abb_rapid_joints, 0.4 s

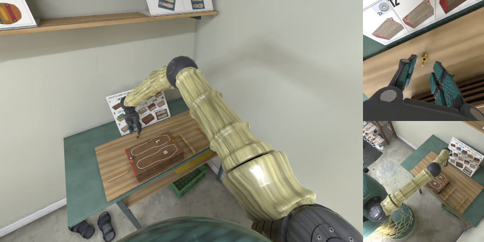R joints 101 6 33 63 -46 -50 67, 919 -62 91, 0 1 -100, -54 -84 -1, 42. Torso joints 789. Base. Camera 125 -36 843, 67 -32 -67, -43 -90 0
MoveAbsJ [101.3,6.5,33.2,63.4,-45.6,-50.4,67.1], vmax, fine, tool0;
g_MoveTo 42.3;
Set_torso [788.7];
Set_base [0.0,0.0,0.0];

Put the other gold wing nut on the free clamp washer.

MoveAbsJ [98.2,5.7,32.6,60.6,-45.5,-49.3,65.3], vmax, fine, tool0;
g_MoveTo 31.4;
